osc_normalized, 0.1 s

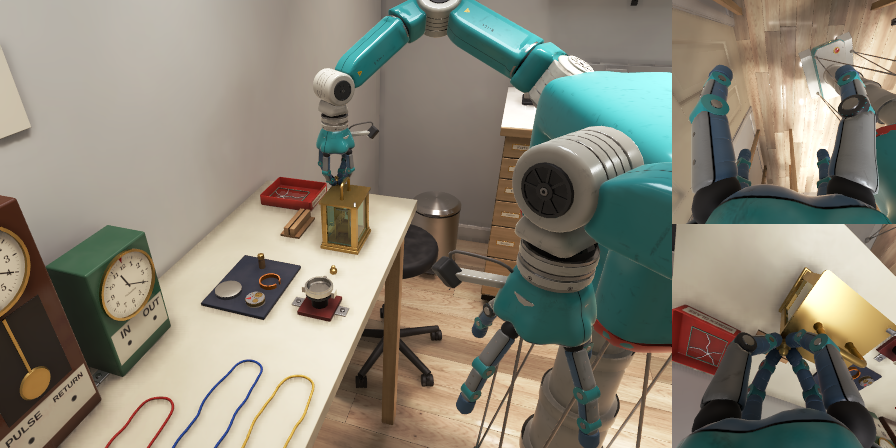R 494 -337 134, 1 0 -100, 55 84 0, 10, tips 0 -12 123, 12 0 122, 0 11 122, -12 0 123. L 299 340 234, 0 0 -100, 40 -91 0, 126, tips 0 73 123, 73 0 123, 0 -73 123, -73 0 123. Base. Camera 473 663 604, 2 -86 -51, -100 -1 -3

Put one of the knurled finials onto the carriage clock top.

[0.001, 0.000, 0.005, -0.002, 0.001, 0.009, 1.00, 0.000, -0.014, 0.009, 0.024, 0.000, 0.019, 0.000, 0.022, 0.013, -0.028, 0.000, 0.021, 0.000, 0.000, 0.000, 0.000, 0.000, 0.000, -1.00, 0.000, 0.000, 0.000, 0.000, 0.000, 0.000, 0.000, 0.000, 0.000, 0.000, 0.000, 0.000, 0.000, 0.000, 0.000]
